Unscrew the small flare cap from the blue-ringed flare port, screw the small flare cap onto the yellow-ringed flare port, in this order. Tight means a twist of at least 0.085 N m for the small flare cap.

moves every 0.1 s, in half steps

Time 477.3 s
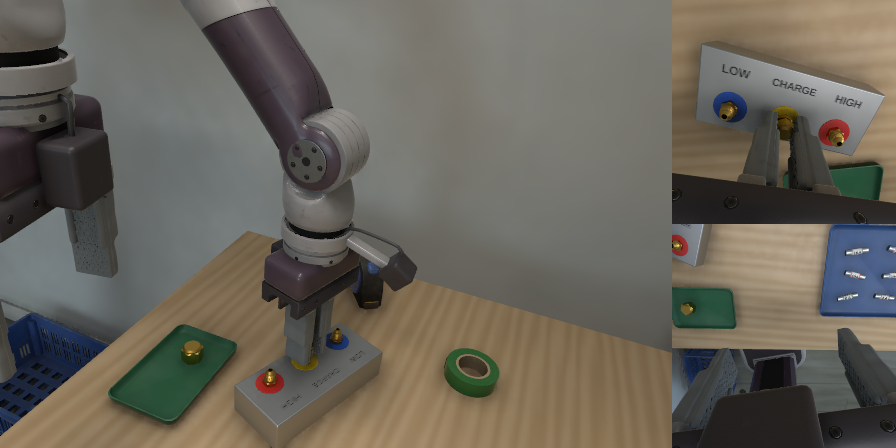C528 R457556310500600500484500401094e418441313 L499598351500600500437500422014e450496375

hold
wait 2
L498498502500550498500
L498498502500600498500
L498498502500620500500
L498498500500620500500
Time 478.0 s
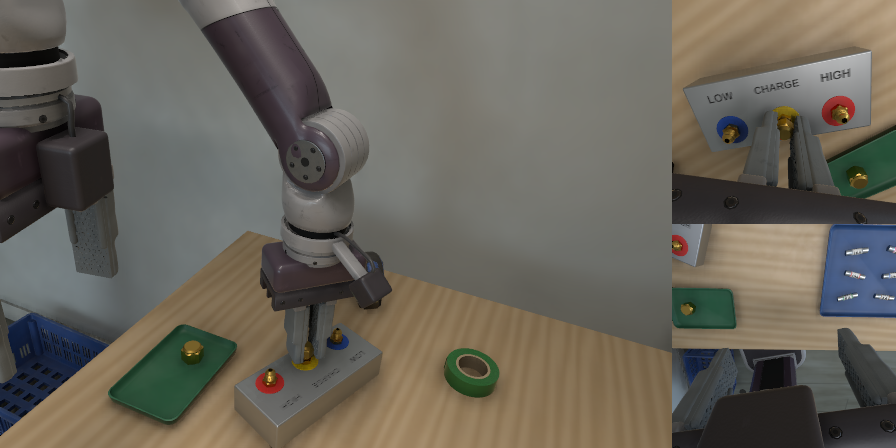C528 R457556310500600500484500401094e418441313 L499598352500600500405500470014e450496375

L498498500498622500500
L498498500498622500500
L498498500500622500500
L498498500500622500500
L498498500498622500500
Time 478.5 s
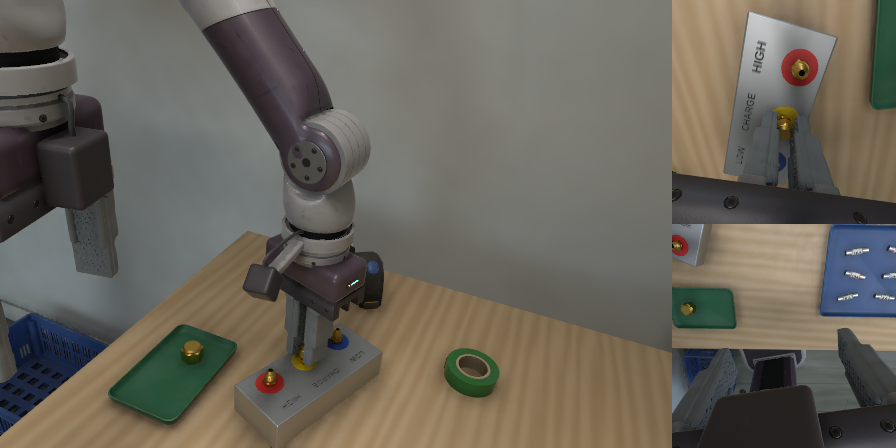C528 R457556310500600500484500401094e417441313 L499598351500600500431500572014e450496375

L498498500498622500500
L498498500500622500500
L498498500500622500500
L496498502498622500500
L496498502498622500500
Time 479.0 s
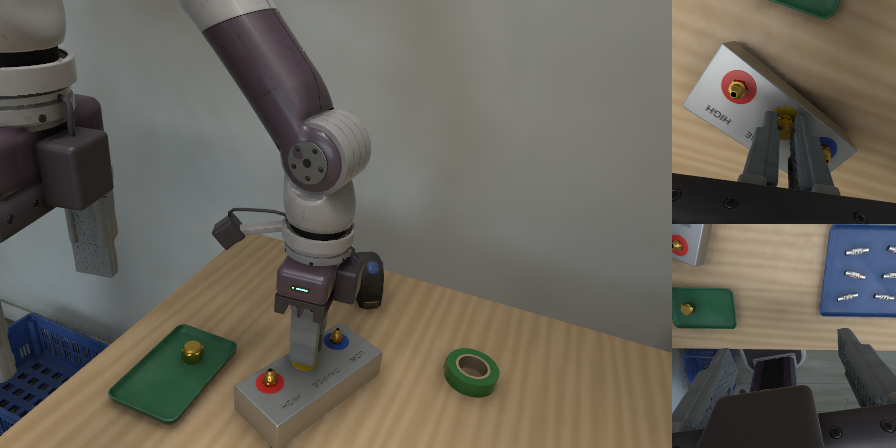C528 R457556310500600500484500401094e418441313 L499598351500600500536500593014e450497375

L496498502500622500500
L496498502500622500500
L498498502498620500500
L498498502498622500500
L498498502500622498500
